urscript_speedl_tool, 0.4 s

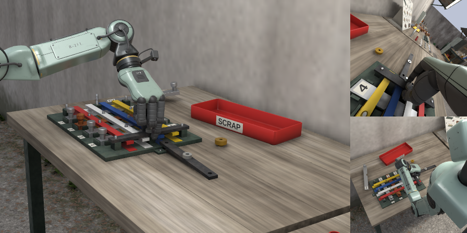R -58 471 1380, 2 100 -4, 50 -4 -86, 9, tips 19 36 148, 21 75 149, 8 53 89, -13 48 79. Base. Camera 501, 0 30 95, 100 -1 0

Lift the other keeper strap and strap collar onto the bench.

speedl(in_tool([-0.001, 0.001, -0.035, 0.00, 0.00, 0.00]), a=5)
rq_move(255)
set_thumb([0.003, 0.038, -0.012])
set_index([0.007, -0.034, -0.012])
set_middle([0.000, -0.002, -0.011])
set_ring([0.000, 0.000, -0.010])
set_base([0.000, 0.000, 0.000])
